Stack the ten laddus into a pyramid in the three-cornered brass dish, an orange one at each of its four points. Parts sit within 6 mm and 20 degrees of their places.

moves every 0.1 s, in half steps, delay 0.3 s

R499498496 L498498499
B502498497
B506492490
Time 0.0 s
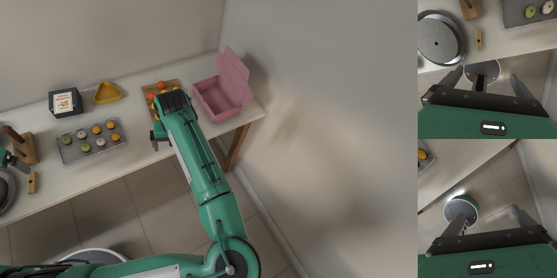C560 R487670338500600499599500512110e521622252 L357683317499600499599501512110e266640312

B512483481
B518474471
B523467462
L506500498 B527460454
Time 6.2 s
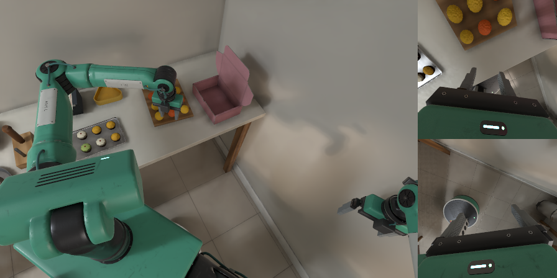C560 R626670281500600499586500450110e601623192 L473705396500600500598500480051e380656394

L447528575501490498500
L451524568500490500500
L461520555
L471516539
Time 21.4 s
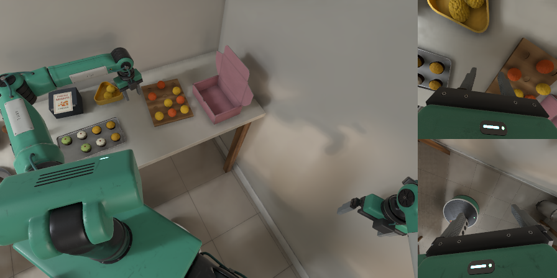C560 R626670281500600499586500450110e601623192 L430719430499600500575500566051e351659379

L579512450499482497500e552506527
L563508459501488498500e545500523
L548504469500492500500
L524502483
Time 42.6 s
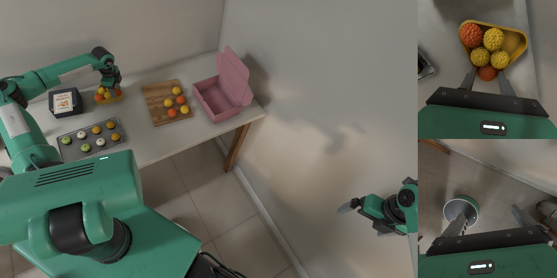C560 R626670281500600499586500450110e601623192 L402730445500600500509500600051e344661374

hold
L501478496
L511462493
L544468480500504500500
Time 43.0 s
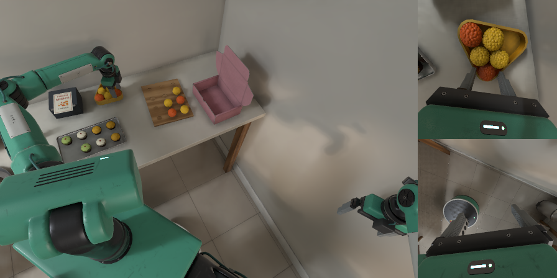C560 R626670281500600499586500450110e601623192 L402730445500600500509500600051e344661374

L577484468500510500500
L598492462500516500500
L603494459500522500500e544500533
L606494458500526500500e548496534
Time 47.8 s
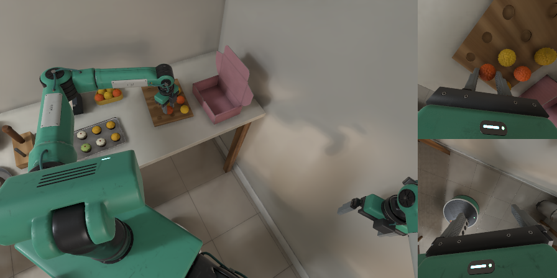C560 R626670281500600499586500450110e601623192 L468725421500600500558500581039e379663393

L399482546505520504500e444482472
L403486549507520504500
L402488551506522506500
L404486551506522506500
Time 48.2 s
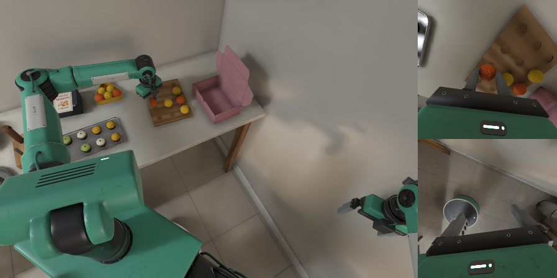C560 R626670281500600499586500450110e601623192 L447720427499600503566499575039e364659387

L404484551506522506500
L403484549506522506500
L399486546506520506500
L400492544506520506500
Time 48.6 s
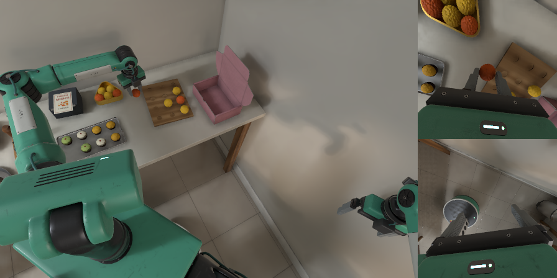C560 R626670281500600499586500450110e601623192 L427717438496600507577498564039e353658381

L401500542504518506500
L408508540505516504500
L418514535503512503500
L433514527503508503500
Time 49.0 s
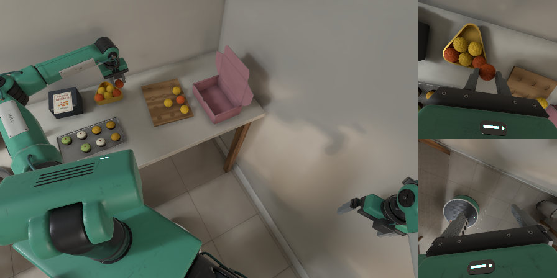C560 R626670281500600499586500450110e601623192 L406715448494599512586499551039e345657375

L452512520
L474506509501502503500
L491500501
Le501492503
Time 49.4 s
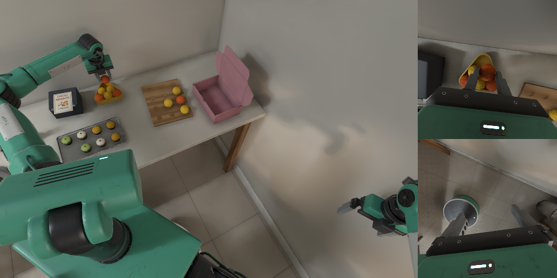C560 R625670281500600499586500450110e601622192 L388718456493599515591500543039e341658371

hold
hold
L499518496
L501536496
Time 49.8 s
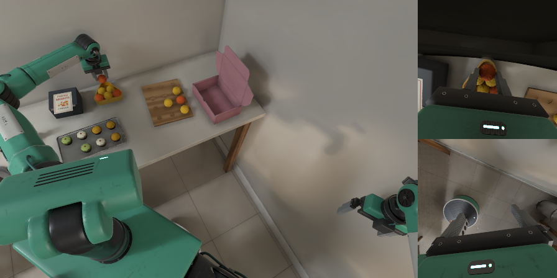C560 R626670281500600499586500450110e601622192 L385719457492598515591501542039e340658370

L501540498
L501532498
L499524497
L501514498
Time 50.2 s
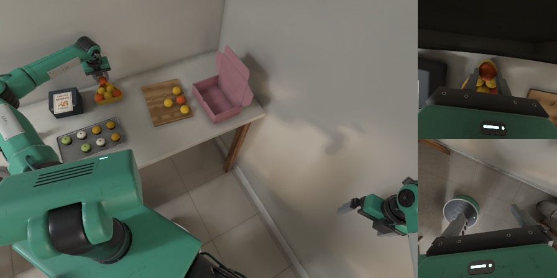C560 R625670281500600499586500450110e601622192 L385723457492598515591501542039e340658370

L501508498
L501504498500500500512
hold
hold
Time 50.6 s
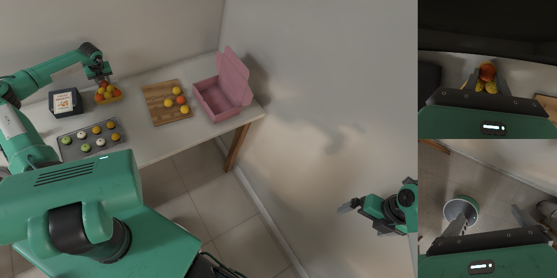C560 R625670281500600499586500450110e601622192 L385728457492598515591501542039e341659371

hold
hold
hold
L501478496
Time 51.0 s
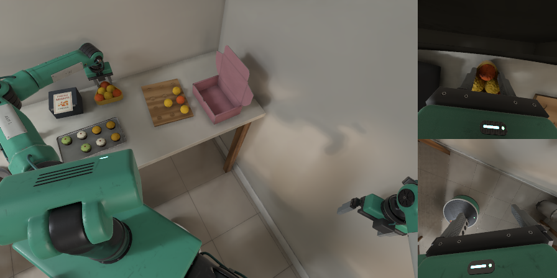C560 R625670281500600499586500450110e601622192 L385729457492598515591501542051e341659371

L510460495
L542458486501498498500
L574468478499498497500
L595476472497496497500
L605480468495494496500
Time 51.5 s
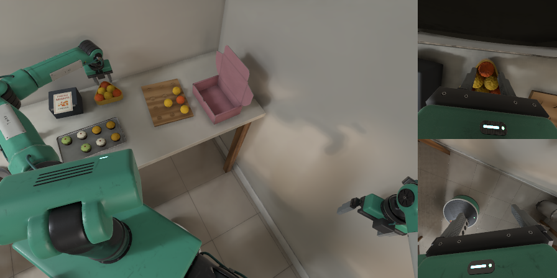C560 R625670281500600499586500450110e601622192 L387724457492598515591501542051e341659371

L605482466493492496500e545492537
L606486465493490496500e549494537
L605494462494490494500e548498534
L605504460492490493500e555504537
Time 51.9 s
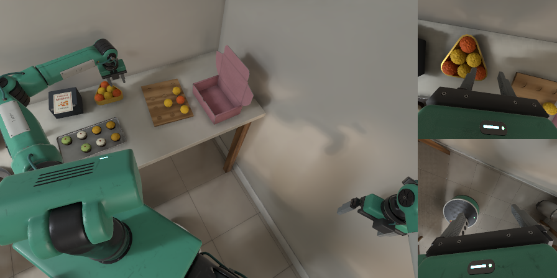C560 R626670281500600499586500450110e601622192 L408720451494599513589500545051e346659375

L605504462491490495500e560510536
L606502465493490496500e562510535
L605502466493490496500e567506534
L607502469493492496500e575506534
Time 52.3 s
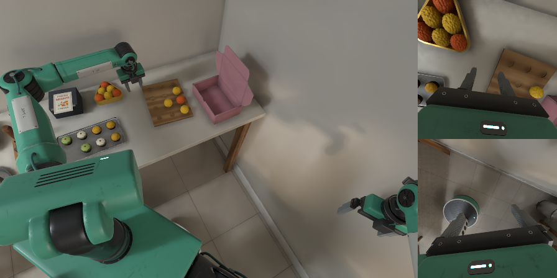C560 R626670281500600499586500450110e601623192 L430719443497600507585499552051e356658383

L601504473495494496500e572510529
L589506478495494496500e566510523
L571506483e555508518
L552504487499498497500e546500515
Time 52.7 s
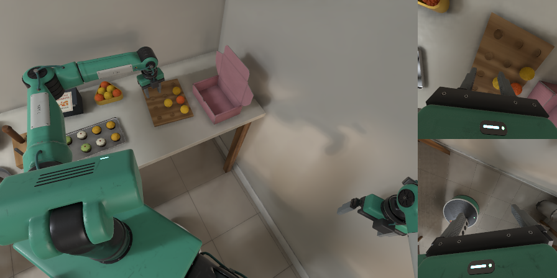C560 R626670281500600499586500450110e601623192 L453720437499600502582500557051e370659390

L528502492e527500509
Le511500504
hold
hold
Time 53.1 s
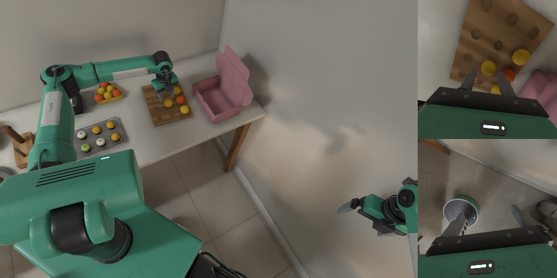C560 R626670281500600499586500450110e601623192 L467722434500600500580500560051e382660394

hold
hold
L498518499
L498538499500500500497
L498544499
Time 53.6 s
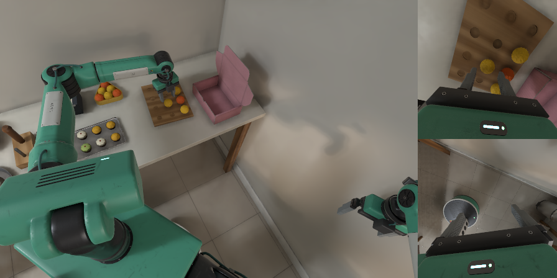C560 R626670281500600499586500450110e601623192 L467721434500600500580500560051e383660394

L497536501
L498526499
L498516499
L498508499
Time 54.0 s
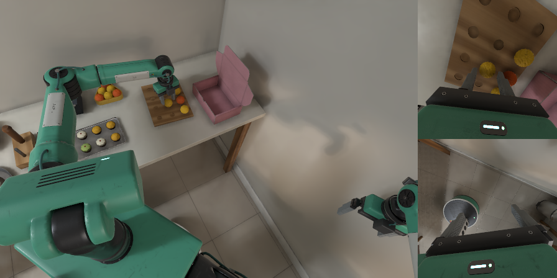C560 R626670281500600499586500450110e601623192 L467728434500600500580500559048e384663394

hold
hold
L499498497500500500497
L499498497500500500496
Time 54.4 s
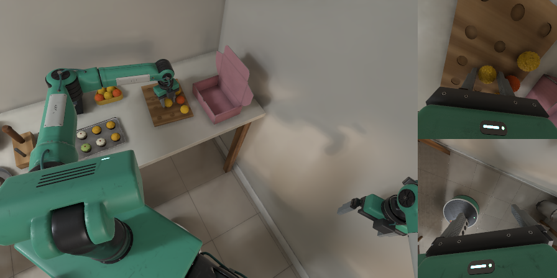C560 R626670281500600499586500450110e601623192 L467732434500600500580500560048e384665394

hold
L498498499500500500497
hold
L498498499500500500497
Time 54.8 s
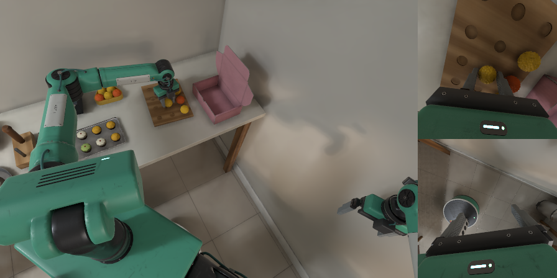C560 R626670281500600499586500450110e601623192 L467732434500600500580500560044e384665394

hold
hold
hold
hold
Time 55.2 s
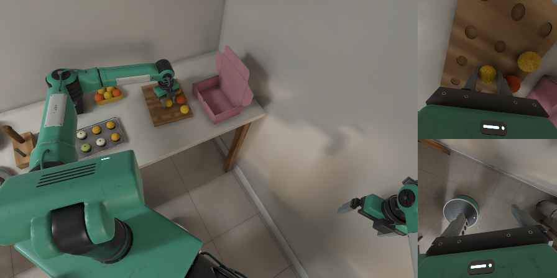C560 R626670281500600499586500450110e601623192 L467732434500600500580500560040e384665394

L487486502
L472474504
L444472510
L422476515501502498500
L403478520501504498500
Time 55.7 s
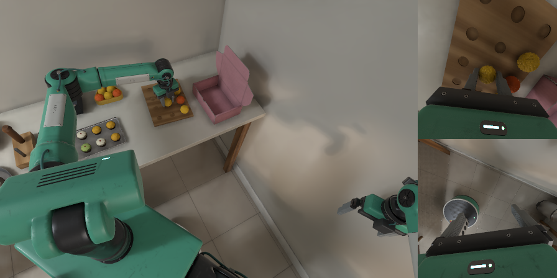C560 R626670281500600499586500450110e601623192 L466731435500600500580500559040e383665394

L399478520500508500500
L397476520500508500500
L399476520500510500500
L397476520500510500500
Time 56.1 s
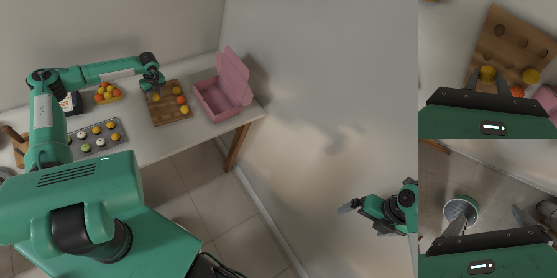C560 R626670281500600499586500450110e601623192 L449726438501600500582499558040e371662390

L399476520501510503500e449486469
L397476520501510503500e453482470
L399476520500510500500
L398478522500508500500
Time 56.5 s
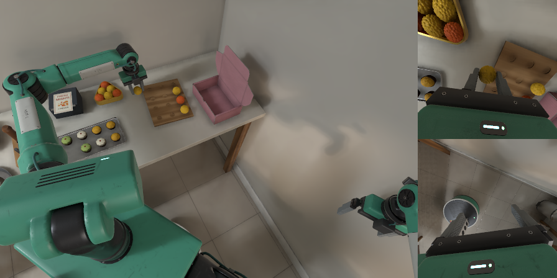C560 R626670281500600499586500450110e601623192 L428721442501600500586499552040e357660383

L398478522500508500500
L405478522500508500500
L414480519500506500500
L432484516501504503500
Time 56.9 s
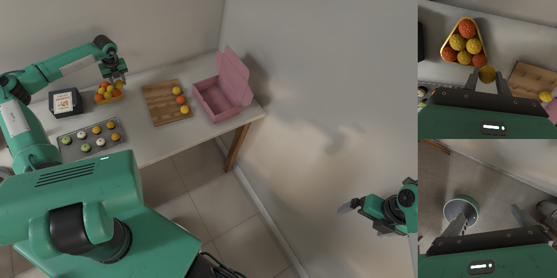C560 R626670281500600499586500450110e601623192 L409717446501600500589499546040e347658376

L450488511
L475492505
L490494499500500500500
L499496497
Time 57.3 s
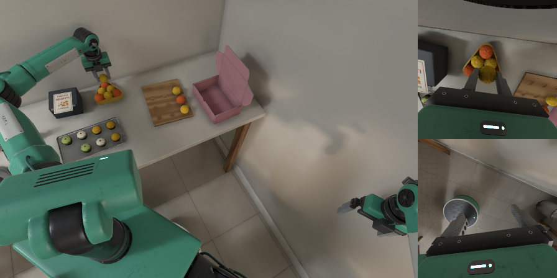C560 R625670281500600499586500450110e601623192 L391713451501600500591499542040e341657371

hold
hold
hold
L501520498
L503540499
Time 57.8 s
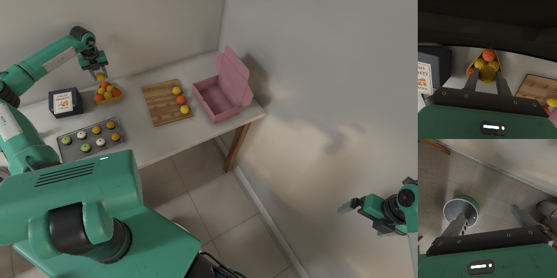C560 R626670281500600499586500450110e601623192 L388712451501600500591499542040e341657371

L503546499
L503538499
L501528498
L499516497
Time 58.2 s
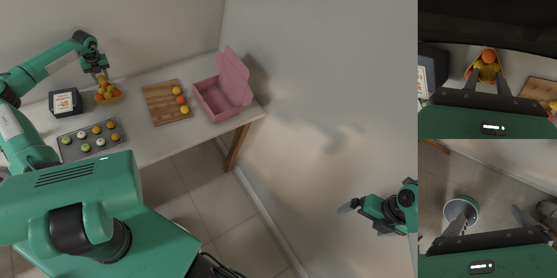C560 R626670281500600499586500450110e601623192 L388718451500600500591500542040e341658371

L499508497
L499502497500500500511
L500500500
hold
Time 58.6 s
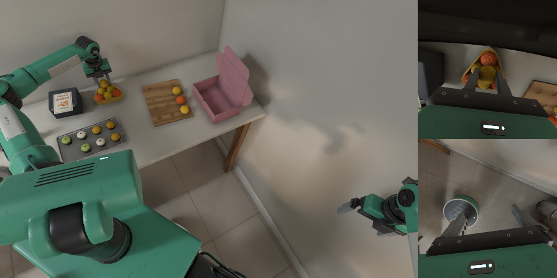C560 R625670281500600499586500450110e601623192 L388723451500600500591500542040e341659371

hold
hold
hold
L499476497
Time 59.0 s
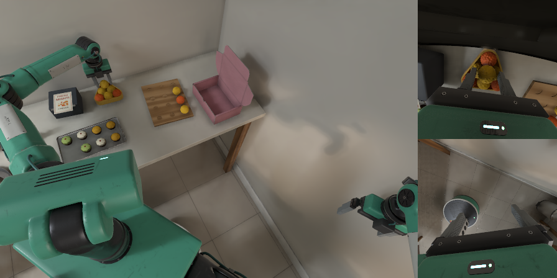C560 R626670281500600499586500450110e601623192 L388724452500600500591500542051e342659371

L504454495
L526448483
L555454471e508486509
L581462465
L593470465
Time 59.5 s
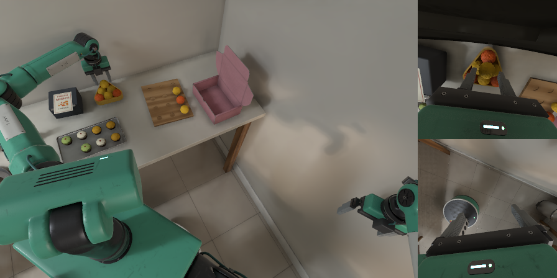C560 R625670281500600499586500450110e601623192 L389718451501600500591500542051e341659371

L601484473
L605492485
L605506500
L605516513e576502552
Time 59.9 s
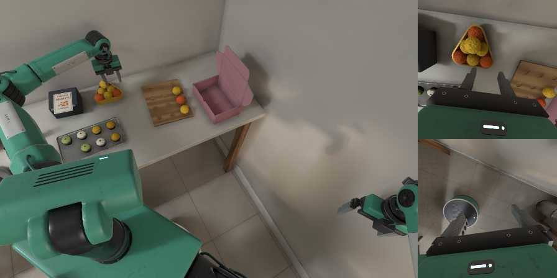C560 R626670281500600499586500450110e601622192 L406711445500600500591500542051e344657374

L603524520
L602522522
L603520520
L603516518
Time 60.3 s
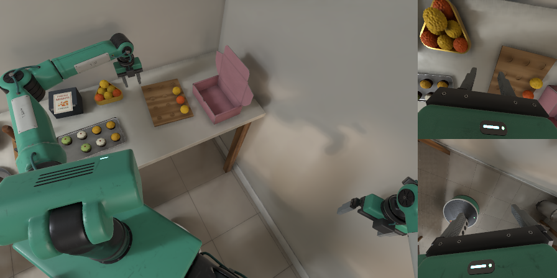C560 R626670281500600499586500450110e601622192 L429714446500600500591500542051e357657383

L605514515
L605512513
L597512512
L586512513
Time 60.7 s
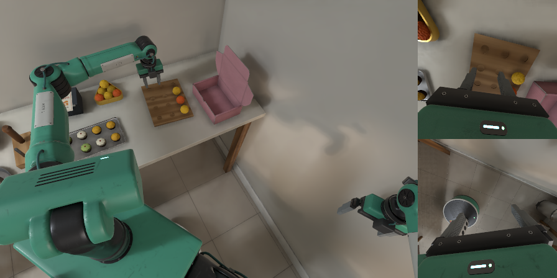C560 R626670281500600499586500450110e601623192 L448717450500600500591500542051e375659392

L570510512
L549506510
L524502503
L506500500
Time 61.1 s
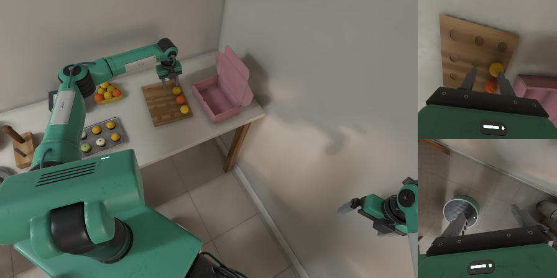C560 R626670281500600499586500450110e601623191 L471721454500600500591500542051e395661397

hold
hold
hold
L498498499
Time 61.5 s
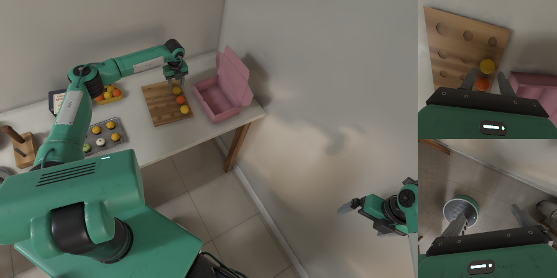C560 R626670281500600499586500450110e601623191 L476722455500600501591500542051e402662398

L498508499
L497526501
L497538501498500499497
L497540501
L498530499
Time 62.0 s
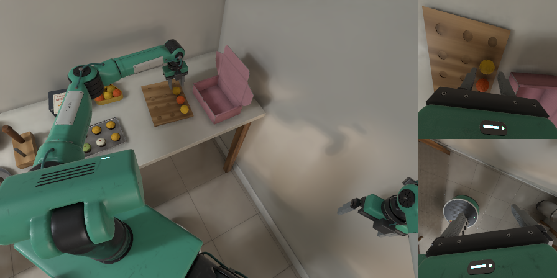C560 R626670281500600499586500450110e601623191 L476722455500600501591500542051e402662398

L499522497
L497512497
hold
L498498499
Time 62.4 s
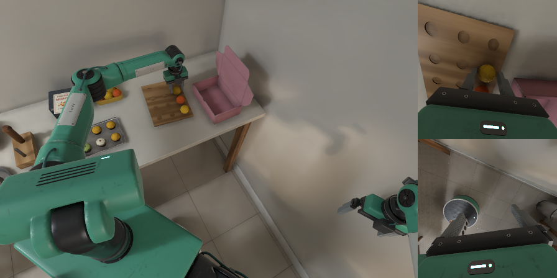C560 R626670281500600499586500450110e601623191 L476731455500600500591500542048e404666397

L498498499500500500497
L498498499500500500496
hold
L499498497502500501497
